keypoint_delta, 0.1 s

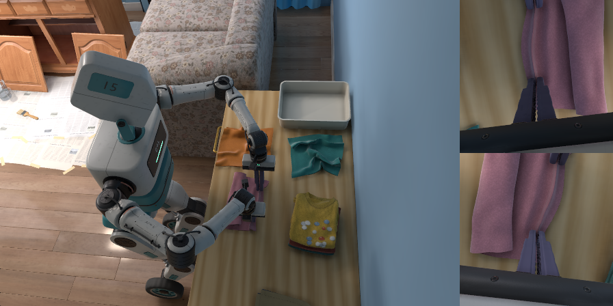R -79 1474 773, 4 98 22, 99 -1 -14, 4. L -40 1474 919, -4 97 -22, -99 0 15, 4. Base. Camera 1493, -9 79 60, 99 11 0

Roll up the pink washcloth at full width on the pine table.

R498481499510500500501500501 L494482500514501500505499502
